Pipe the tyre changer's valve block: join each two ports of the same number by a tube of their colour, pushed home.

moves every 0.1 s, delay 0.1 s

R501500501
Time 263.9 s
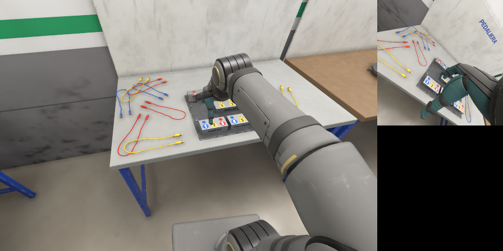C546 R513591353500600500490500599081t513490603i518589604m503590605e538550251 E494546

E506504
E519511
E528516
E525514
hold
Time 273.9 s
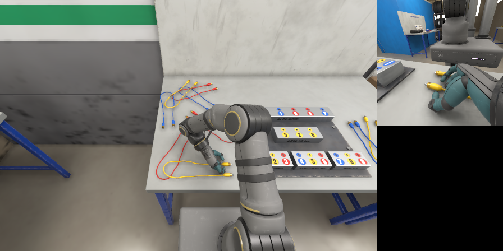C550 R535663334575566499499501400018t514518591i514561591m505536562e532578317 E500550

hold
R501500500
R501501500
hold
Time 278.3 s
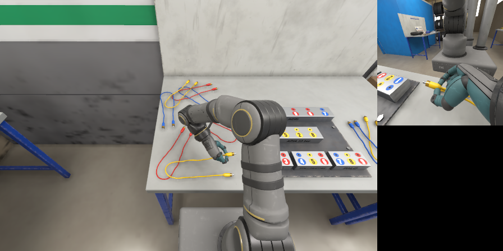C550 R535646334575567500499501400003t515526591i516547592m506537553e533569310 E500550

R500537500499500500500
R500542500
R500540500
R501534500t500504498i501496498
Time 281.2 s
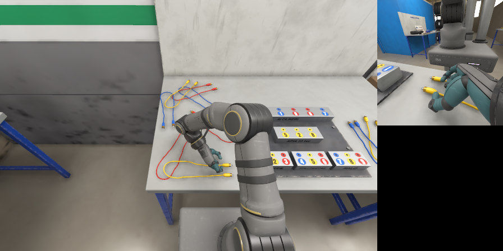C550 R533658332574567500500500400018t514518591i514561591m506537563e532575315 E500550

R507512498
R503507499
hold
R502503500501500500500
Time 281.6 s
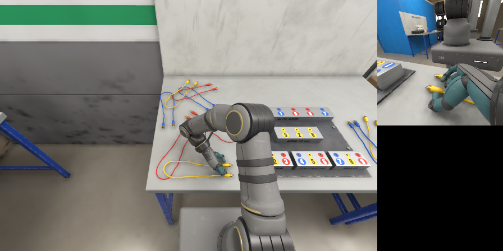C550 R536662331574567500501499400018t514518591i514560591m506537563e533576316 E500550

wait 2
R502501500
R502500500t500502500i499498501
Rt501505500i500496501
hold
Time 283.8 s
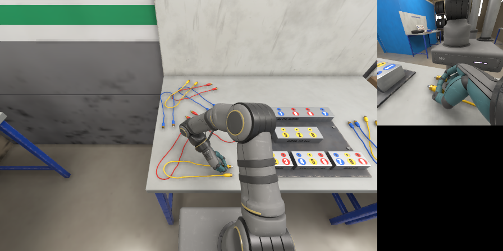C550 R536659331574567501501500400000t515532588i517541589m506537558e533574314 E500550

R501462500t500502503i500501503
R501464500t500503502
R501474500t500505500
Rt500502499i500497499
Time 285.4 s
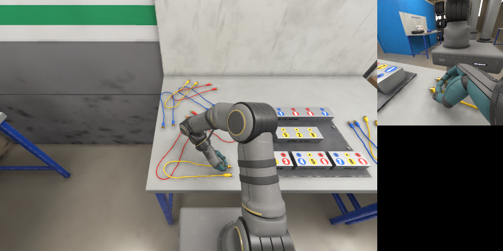C550 R536660331575566500501500400000t514532591i516543592m506537558e533574314 E500550

Rt499466512i497536512
R501498500t499473506m499500504
Rt498485501i500514500
R497497500t499494500i500505499
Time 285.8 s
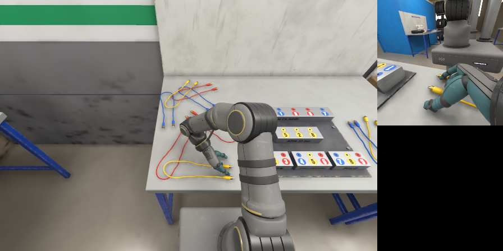C550 R536660331574567500500500400045t514500605i513579606m505536561e533575315 E500550

R487494500
R479490500
R475486500
R479486500
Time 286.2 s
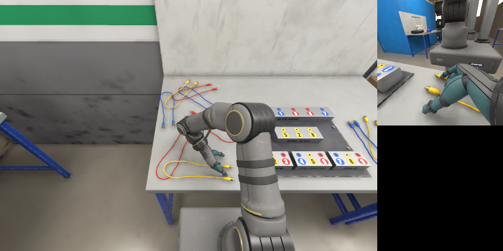C550 R532658331574567500501500400050t513496605i513582605m505537563e532574315 E500550

R487489500
hold
hold
R500499500t500502498i500495495
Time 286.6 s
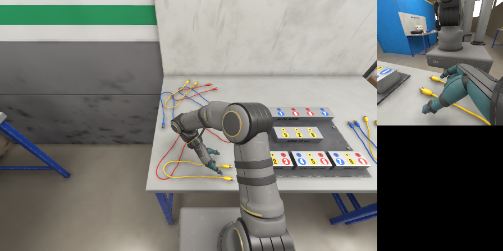C550 R528655331574567500501500400051t513496605i513582605m505537563e530574314 E500550

Rt500506495i500489488
Rt500511488i500489486
Rt500511487i501491490
Rt500510490i501490496
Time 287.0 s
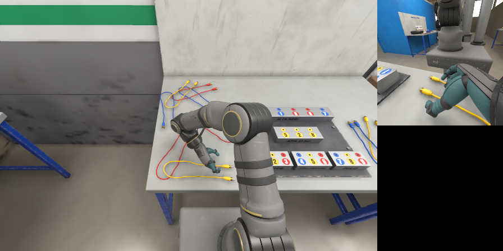C550 R528655331574567500501500400033t513507596i513569592m505537563e530574314 E500550

Rt500510495i500497499
Rt501509498i501495500
Rt500505499i500497500
hold
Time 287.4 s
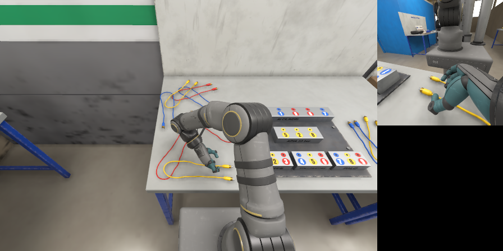C550 R528655331574567500501500400021t514516591i514563592m505537563e530574314 E500550

Rt500501500i500498500
hold
Rt500499500
Rt500501499i500497499m500500499
Rt500501500i500500499m501500500
Rt500501500i500501500
hold
Ri500501501
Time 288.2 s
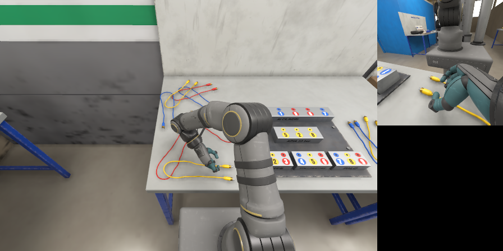C550 R528655331574567500501500400018t513518590i514560591m506537562e530574314 E500550

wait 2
R509504499500502500500
R517509498500505500500
R523514497500507500500
R524517497500507500500
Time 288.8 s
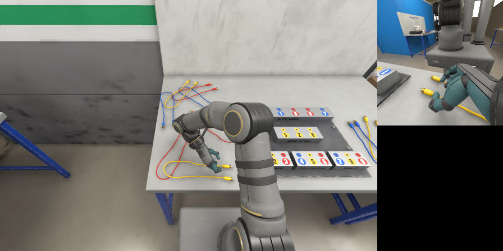C550 R530656331574567498498500400018t513518590i514561592m506537562e531574314 E500550

R518518498500505500500
R511517498
R505513499
hold
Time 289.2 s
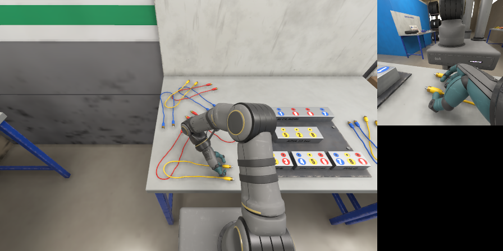C550 R536662330574567494492500400018t513518590i514561592m506537562e533576316 E500550

hold
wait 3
R501501500
hold
hold
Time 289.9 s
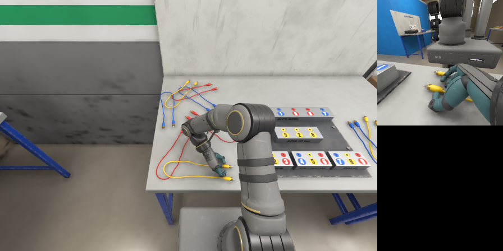C550 R536663330574567494493500400018t513518590i514561592m506537562e533577316 E500550

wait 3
R500501501
hold
hold
R501500500
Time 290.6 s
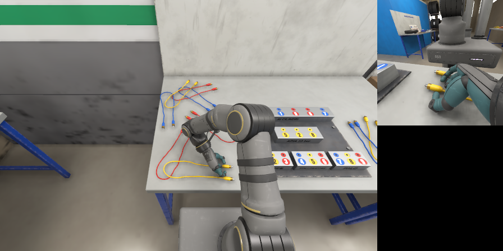C550 R536663330574567494493500400018t513518590i514561592m506537562e533577317 E500550

hold
hold
R501500500
R500501500
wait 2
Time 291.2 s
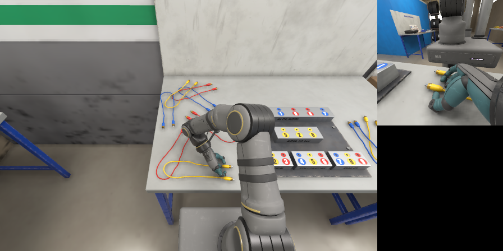C550 R536664330574567494493500400018t513518590i514561592m506537562e533578317 E500550

R501500500
hold
hold
Rt501505500i500495500
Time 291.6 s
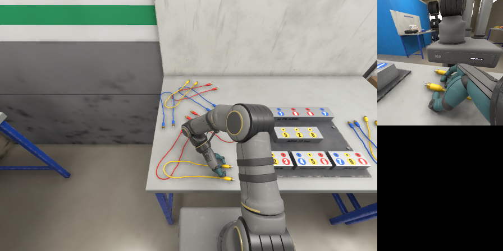C550 R536664330574567494493500400018t513518590i514561592m506537562e533578317 E500550

hold
Ri501495500
Ri501495500
Ri500495500
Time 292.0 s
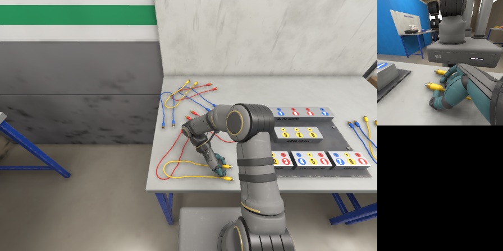C550 R536664330574567494493500400012t514522590i514557592m506537562e533578317 E500550

Rt500501500i500495500
Rt500502500i500495500
Rt500503500i500495500
Rt501504500i501495500m499500500
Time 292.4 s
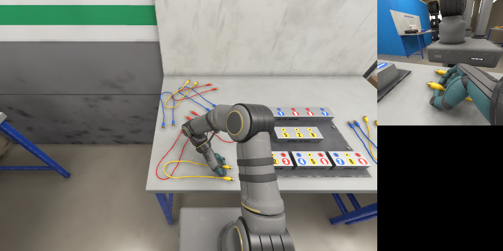C550 R536664330574567494493500400007t514524591i515551592m506537562e533578317 E500550

Rt500499500
Rt500504498i501495497m500500499
Rt501509496i502491495m500500497
Rt501513494i502489493
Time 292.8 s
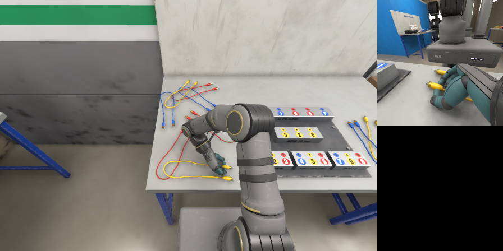C550 R536664330574567494493500400005t514524591i516548592m505537562e533578317 E500550

Rm500500497
R500495500i501489493
R500488500t502512495m500500497
R500477500
